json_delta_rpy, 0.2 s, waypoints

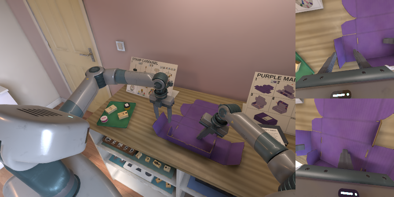R 640 -72 15, -5 41 -91, 13 -90 -41, 0. L 601 140 74, 1 -3 -100, 11 -99 3, 71. Base. Camera 75 -257 755, 57 54 -62, 63 -77 -10

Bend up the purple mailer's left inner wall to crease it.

{"right": {"position": {"x": -2.7, "y": 2.1, "z": -19.9}, "rotation": {"roll": -0.3, "pitch": 0.6, "yaw": 0.2}}, "left": {"position": {"x": 3.8, "y": -23.7, "z": 0.1}, "rotation": {"roll": -1.5, "pitch": -0.1, "yaw": -0.4}, "grip": 0.54}, "base": {"forward": 0.0, "left": 0.1, "turn_left": 0.0}}
